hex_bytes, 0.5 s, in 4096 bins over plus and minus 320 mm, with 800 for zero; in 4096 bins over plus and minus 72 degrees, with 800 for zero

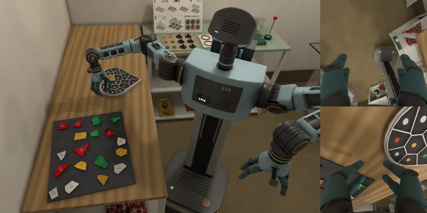R -291 917 1053, 17 98 -13, 64 -1 77, 40, tips 19 -28 131, 19 28 131, -19 28 131, -19 -28 131. L 364 711 399, 0 100 0, -91 0 41, 112, tips 19 66 131, 19 -66 131, -19 -66 131, -19 66 131. Base. Camera 995, 3 70 72, 100 -4 0

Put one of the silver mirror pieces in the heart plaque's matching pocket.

5C351388B88D806A97A358008008008008008008008008008008008008048007FF800800800000800800800800800800800800800800800800800800800
